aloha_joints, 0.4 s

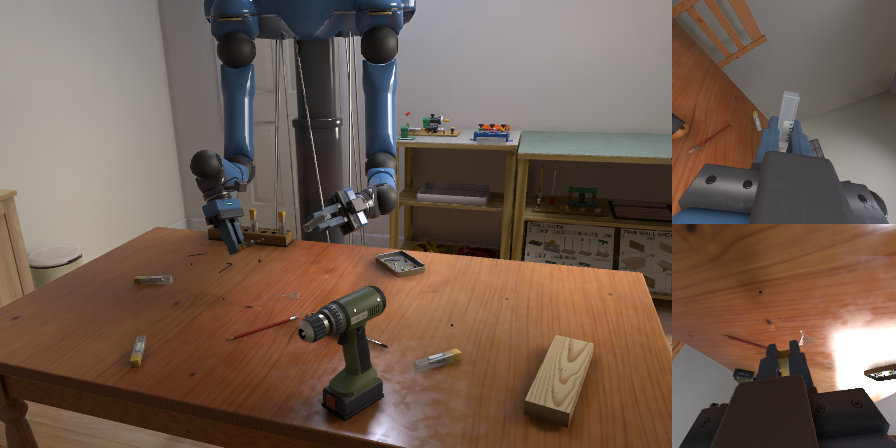R joints 0 11 103 21 -91 113, 569 -139 868, 35 35 -87, -90 37 -22, 16. L joints 1 10 86 82 -43 -24, 669 75 968, 75 -66 -1, -37 -43 83, 16. Torso joints 656. Base. Camera 1843 217 1367, -94 -8 -32, -7 100 -3
[0.015, 0.182, 1.504, 1.432, -0.746, -0.416, 0.17, 0.005, 0.185, 1.791, 0.365, -1.589, 1.977, 0.17, 0.656, 0.000, 0.000, 0.000]

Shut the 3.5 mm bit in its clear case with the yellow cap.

[0.039, 0.202, 1.326, 1.868, -0.822, -0.814, 0.00, -0.264, 0.187, 1.799, 0.155, -1.398, 2.484, 0.00, 0.656, 0.000, 0.000, 0.000]
